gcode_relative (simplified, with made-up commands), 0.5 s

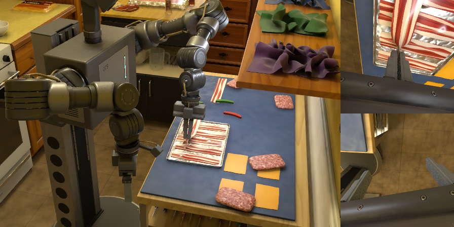R 400 -400 112, 0 0 -100, 42 -91 0, 110. L 440 -25 66, 3 -25 -97, 98 17 -1, 3. Base. Camera 872 -1229 916, -33 79 -51, 92 39 1

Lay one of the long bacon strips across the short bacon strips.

T2 G91 G1 X7.0 Y-39.2 Z-28.6 A0.2 B-0.3 C-0.2 S4.6
